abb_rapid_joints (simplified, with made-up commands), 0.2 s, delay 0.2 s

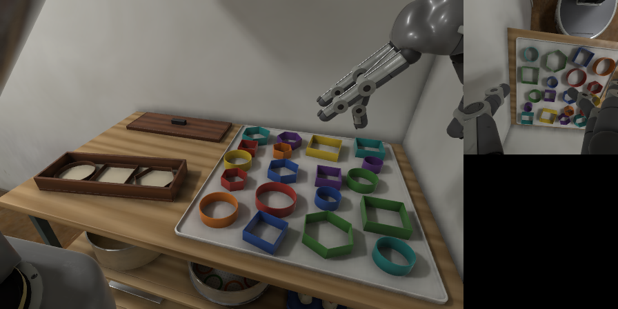R joints 92 42 68 83 -67 96 -141, 445 -448 281, 2 0 -100, 1 100 0, 114, tips 0 -73 176, 30 124 157, 0 64 178, -30 124 157. Torso joints 749. Base. Camera 15 -272 458, 82 21 -53, 24 -97 -2
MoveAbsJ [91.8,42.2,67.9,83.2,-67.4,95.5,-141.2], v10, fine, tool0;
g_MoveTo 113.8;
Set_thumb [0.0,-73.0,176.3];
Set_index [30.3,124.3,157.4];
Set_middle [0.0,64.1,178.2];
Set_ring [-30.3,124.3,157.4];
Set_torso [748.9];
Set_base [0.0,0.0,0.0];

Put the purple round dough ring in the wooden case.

MoveAbsJ [92.8,47.1,68.7,87.1,-67.9,86.2,-132.2], v150, fine, tool0;
g_MoveTo 84.9;
Set_thumb [0.0,-60.6,176.3];
Set_index [30.3,124.4,157.7];
Set_middle [0.0,44.8,178.0];
Set_ring [-30.3,124.4,157.7];
Set_base [-0.1,0.0,0.0];
